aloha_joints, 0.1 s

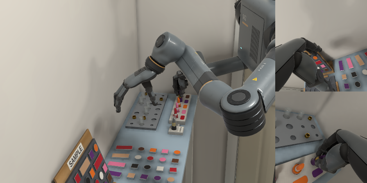R joints -42 26 -4 125 -15 -72 82, 286 -447 50, 0 1 -100, 40 -92 -1, 7, tips 17 35 123, 24 58 124, 6 60 124, -13 41 58. L joints 49 54 -58 131 34 -90 79, 514 75 274, 0 0 -100, -100 0 0, 96, tips 17 13 122, 29 -106 123, 6 -107 125, -18 -107 121. Torso joints 823. Base. Camera 552 1168 821, -4 -91 -42, -100 6 -4
[0.851, 0.944, -1.009, 2.293, 0.589, -1.568, 1.380, 1.00, 0.017, 0.013, 0.122, 0.029, -0.106, 0.123, 0.006, -0.107, 0.125, -0.018, -0.107, 0.121, -0.733, 0.462, -0.062, 2.187, -0.263, -1.253, 1.424, 0.08, 0.017, 0.035, 0.123, 0.024, 0.058, 0.124, 0.006, 0.060, 0.124, -0.013, 0.041, 0.058, 0.823, 0.000, 0.000, 0.000]

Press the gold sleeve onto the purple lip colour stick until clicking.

[0.851, 0.943, -1.010, 2.292, 0.589, -1.568, 1.380, 1.00, 0.017, 0.013, 0.122, 0.029, -0.106, 0.123, 0.006, -0.107, 0.125, -0.018, -0.107, 0.121, -0.731, 0.462, -0.062, 2.186, -0.262, -1.254, 1.423, 0.00, 0.018, 0.047, 0.119, 0.024, 0.052, 0.122, 0.006, 0.053, 0.122, -0.013, 0.041, 0.058, 0.823, 0.000, 0.000, 0.000]
